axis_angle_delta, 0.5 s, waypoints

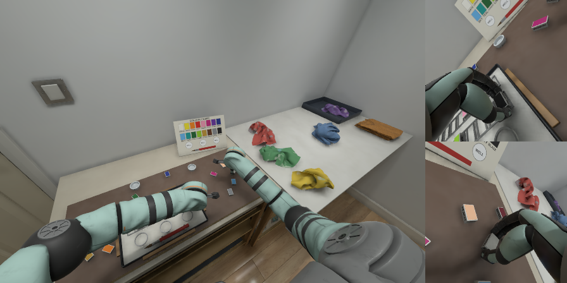R 504 -417 32, 0 0 -100, 59 -80 0, 31, tips 13 18 105, 18 61 105, 4 61 105. L 454 -154 38, 0 0 -100, -100 1 0, 29, tips 13 -18 105, 18 -60 106, 3 -59 105. Base. Camera 113 -46 627, 67 -41 -62, -49 -87 4

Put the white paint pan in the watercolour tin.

right position: 0.0 0.0 0.0; gripper: 1.1; thumb: 0.2 2.1 -0.6; index: -0.1 -1.4 -0.4; middle: 0.0 -0.8 -0.3
left position: 0.3 0.1 1.3; rotation: -0.09 -1.00 0.02 1.0; gripper: 3.7; thumb: 0.0 0.2 0.0; index: 0.0 -0.3 0.0; middle: 0.0 -0.5 0.1
base: 0.0 0.0 0.0
